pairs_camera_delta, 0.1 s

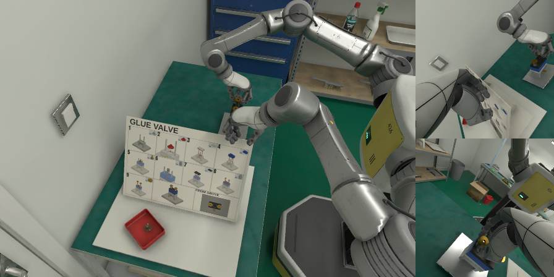R 124 -157 1190, -2 63 77, 99 11 -7, 16, tips 16 34 134, 26 66 135, 6 67 135, -11 47 60. L 103 -1 847, -2 65 76, 86 41 -32, 24, tips 15 -30 134, 25 -71 135, 6 -71 135, -11 -72 131. Base. Camera 963, 2 -64 -77

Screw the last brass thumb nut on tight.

R: position x=+1 y=+0 z=+0 rotation rx=-1.4 ry=+17.2 rz=+21.4 grip=-15 thumb thumb_x=+0 thumb_y=+17 thumb_z=-5 index index_x=-2 index_y=-10 index_z=-3 middle middle_x=+1 middle_y=-6 middle_z=-2 ring ring_x=+0 ring_y=+0 ring_z=+0 | L: position x=+0 y=+0 z=+0 grip=-1 thumb thumb_x=+0 thumb_y=+0 thumb_z=+0 index index_x=+0 index_y=+0 index_z=+0 ring ring_x=+0 ring_y=+1 ring_z=+0 | base forward=+0 left=+0 turn_left=+0.0
